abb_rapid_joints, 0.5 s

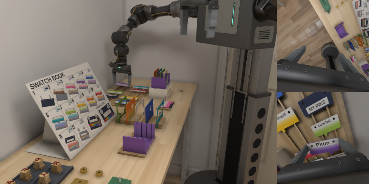R joints 83 61 -118 94 -56 -5 -92, 442 -488 64, 0 0 -100, 56 -83 0, 100. L joints 135 32 -133 89 -75 37 138, 551 350 440, 0 0 -100, 0 -100 0, 110. Torso joints 856. Base. Camera 1027 947 494, -42 -86 -30, -90 44 0
T_ROB_R: MoveAbsJ [83.0,61.3,-118.1,93.6,-56.0,-5.4,-92.3], vmax, fine, tool0;
T_ROB_R: g_MoveTo 99.6;
T_ROB_L: MoveAbsJ [134.7,32.3,-133.3,89.4,-75.0,36.7,137.6], vmax, fine, tool0;
T_ROB_L: g_MoveTo 110.0;
Set_torso [856.4];
Set_base [0.0,0.0,0.0];

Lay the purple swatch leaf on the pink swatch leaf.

T_ROB_R: MoveAbsJ [84.6,57.2,-114.8,106.7,-62.5,-10.9,-55.0], vmax, fine, tool0;
T_ROB_R: g_MoveTo 96.7;
